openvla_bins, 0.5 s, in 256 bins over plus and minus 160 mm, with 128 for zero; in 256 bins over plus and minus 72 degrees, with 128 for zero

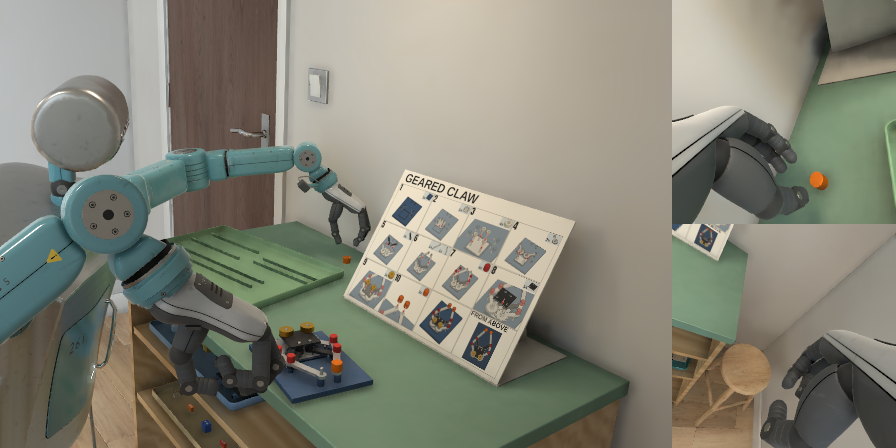R -106 172 660, -4 95 30, 99 1 12, 8, tips 18 30 107, 18 63 108, 6 43 74. L 28 37 1616, -4 95 30, -100 -5 3, 27, tips 15 -26 124, 24 -68 125, 6 -67 125. Base. Camera 574, 5 -95 -30

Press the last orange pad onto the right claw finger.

128 128 128 128 128 128 21 128 128 128 128 128 128 128 128 128 126 156 128 129 127 128 71 128 128 128 128 128 128 128 128 128 128 128 128
